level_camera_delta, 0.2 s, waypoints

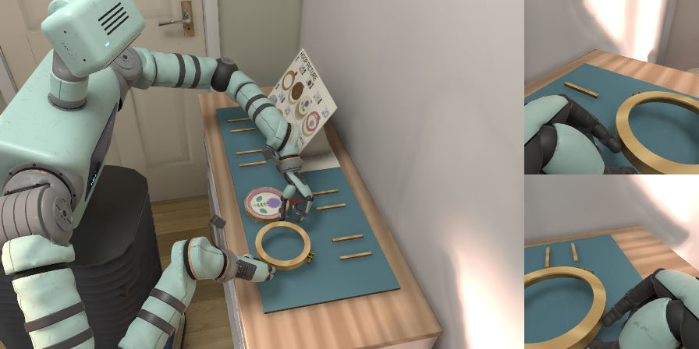R 13 832 612, 23 71 66, 90 11 -43, 10, tips 13 24 105, 12 56 106, 5 37 63. L 74 832 744, -38 72 -58, -88 -10 45, 9, tips 13 -24 104, 13 -54 104, 5 -37 62. Base. Camera 884, 1 68 73, 100 -1 0

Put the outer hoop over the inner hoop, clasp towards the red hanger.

R501499531501482500499t500500500i501498499m500500500 L480500534499487501501t500500501i500498501m500500500 B500500500
